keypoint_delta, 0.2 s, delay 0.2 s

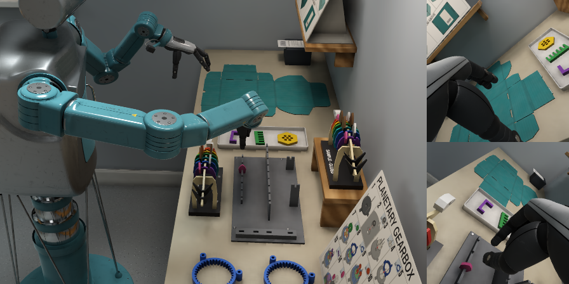R 86 891 1383, -6 100 8, 12 -7 99, 5, tips 15 33 124, 15 62 125, 6 43 74. L -79 826 1734, 20 98 2, -97 21 -11, 96, tips 15 12 123, 21 -106 124, 4 -106 125. Base. Camera 1013, 0 54 84, 100 0 0

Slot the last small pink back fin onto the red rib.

R501559501501501495502501504t500500500i500501500m500500500 L500500500
